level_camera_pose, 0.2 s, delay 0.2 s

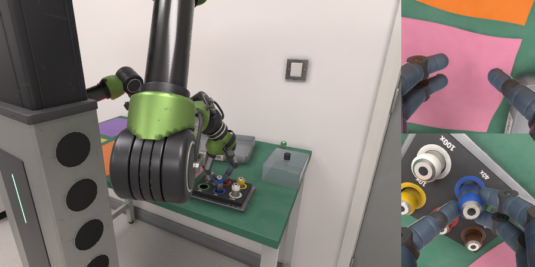R 58 399 689, 0 100 2, -94 0 -34, 13, tips 0 -15 145, 12 18 146, -12 12 146. L -209 357 937, 0 100 0, 41 0 91, 39, tips 0 29 145, 12 -28 146, -12 -28 146. Base. Camera 469, 0 35 94, 100 0 0
R514600422500600502406500466013t500500500i500500500m500500500 L448589484500600500541500591039t500500500i500500500m500500500 B500500500

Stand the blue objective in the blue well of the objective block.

R515602422500600503406500467000t500510496i500488496m500492497 L448589484500600500541500591040t500501500
